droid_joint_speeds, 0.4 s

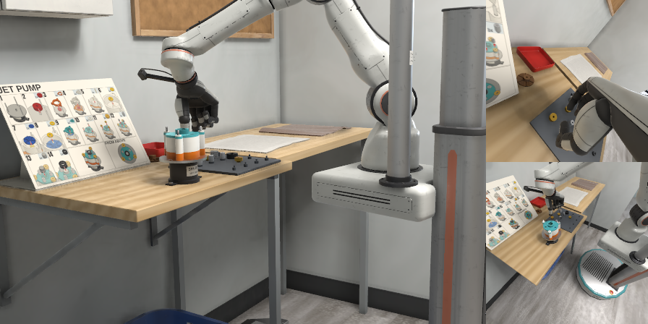R joints -41 25 95 -65 87 91, 573 261 929, 1 -2 -100, 51 -86 2, 16, tips 24 40 155, 25 93 156, 9 62 105, -14 57 94, -30 55 85. Torso joints 462. Base. Camera -777 1357 1174, 71 -68 -18, -70 -72 -2

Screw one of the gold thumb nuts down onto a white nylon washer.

[0.06, 0.25, -0.10, 0.04, -0.08, 0.20, 0.88, 0.000, 0.000, 0.000, 0.000, 0.000, 0.000, 0.000, 0.000, 0.000, 0.000, 0.000, 0.000, 0.000, 0.000, 0.000, 0.000, 0.000, 0.000, 0.000]
